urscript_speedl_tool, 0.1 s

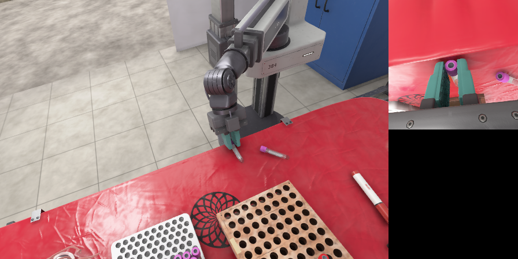R 42 540 447, 13 93 -35, 94 0 33, 15. Camera 561, -9 72 68, 99 13 0

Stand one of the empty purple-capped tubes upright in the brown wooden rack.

speedl(in_tool([-0.032, 0.001, -0.079, 0.00, 0.00, 0.00]), a=5)
rq_move(254)
